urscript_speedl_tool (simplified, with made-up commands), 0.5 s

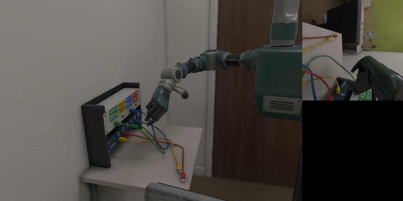R -25 344 843, -68 72 -11, 18 2 -98, 17, tips 16 24 124, 15 70 126, 7 42 71, -10 41 64, -21 39 57. Base. Camera 503, -1 30 95, 100 4 0

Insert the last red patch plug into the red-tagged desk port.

speedl(in_tool([0.092, 0.153, -0.045, -0.82, -0.06, -0.81]), a=5)
rq_move(210)
set_thumb([0.000, 0.000, 0.000])
set_index([0.000, 0.000, 0.000])
set_middle([-0.002, 0.002, 0.003])
set_ring([0.000, 0.000, 0.000])
set_little([-0.001, 0.002, 0.002])
set_base([-0.001, 0.000, 0.001])
